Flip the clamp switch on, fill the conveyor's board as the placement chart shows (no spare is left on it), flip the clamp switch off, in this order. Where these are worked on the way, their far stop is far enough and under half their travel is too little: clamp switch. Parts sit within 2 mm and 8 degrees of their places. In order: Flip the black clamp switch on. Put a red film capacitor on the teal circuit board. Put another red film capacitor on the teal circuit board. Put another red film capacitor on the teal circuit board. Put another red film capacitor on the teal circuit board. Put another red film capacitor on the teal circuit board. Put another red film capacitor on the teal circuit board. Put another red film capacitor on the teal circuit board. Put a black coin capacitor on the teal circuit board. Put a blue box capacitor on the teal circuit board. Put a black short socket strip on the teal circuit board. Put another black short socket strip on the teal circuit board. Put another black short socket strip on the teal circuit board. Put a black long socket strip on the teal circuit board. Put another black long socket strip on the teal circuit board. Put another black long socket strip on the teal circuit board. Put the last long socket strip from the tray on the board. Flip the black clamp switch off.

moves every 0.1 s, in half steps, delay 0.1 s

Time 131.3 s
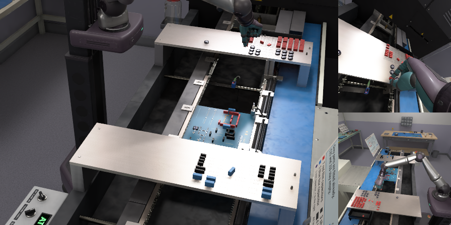C534 R584721703502600503557497582000t515539625i516555625m507544566r490541559l479540553e490642691

R463498406502546498500
R461498407500546498500
R462500409500546500500
R462500409500546500500
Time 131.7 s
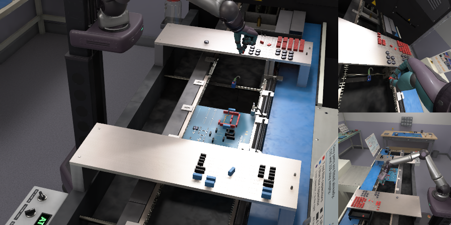C534 R578721686504600502577496563000t515539625i516555625m507544566r490541559l479540553e480637689

R464500408500546498500
R463500406500544498500
R464502408500544498500
R464508408500546498500
